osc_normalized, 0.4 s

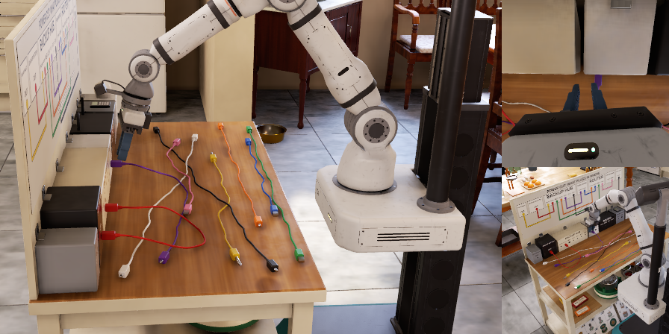R 674 3 843, 26 3 -96, 13 -99 1, 22. Base. Camera 555 1654 1471, -11 -92 -37, -99 11 3

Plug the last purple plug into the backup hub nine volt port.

[-0.154, 0.559, 0.029, 0.004, 0.000, 0.434, 0.60, 0.000, 0.000, 0.000]
